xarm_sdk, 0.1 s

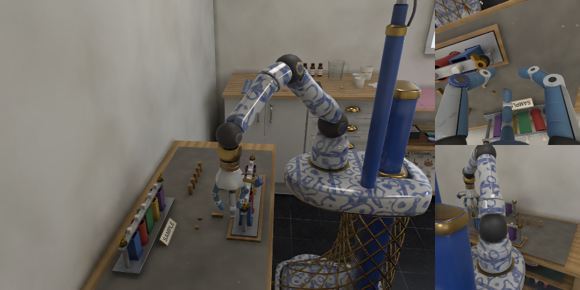R 401 404 1023, 0 1 -100, 71 70 0, 43, tips 0 -30 147, 26 15 147, -26 15 147. Base. Camera 271 1263 1681, 17 -88 -45, -98 -17 -4
arm.set_servo_cartesian([400.9, 404.1, 1023.1, 179.8, -0.4, 134.4])
arm.set_gripper_position(260)
arm.move_thumb(0.0, -30.0, 147.1)
arm.move_index(25.6, 14.9, 146.8)
arm.move_middle(-25.7, 14.6, 146.6)
base.move(0.0, 0.0, 0.0)

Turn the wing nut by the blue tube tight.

arm.set_servo_cartesian([402.7, 379.8, 1022.8, 179.5, -0.4, 134.3])
arm.set_gripper_position(253)
arm.move_thumb(0.0, -28.0, 146.1)
arm.move_index(25.4, 14.9, 146.7)
arm.move_middle(-26.1, 14.6, 146.6)
base.move(0.1, 0.0, 0.0)
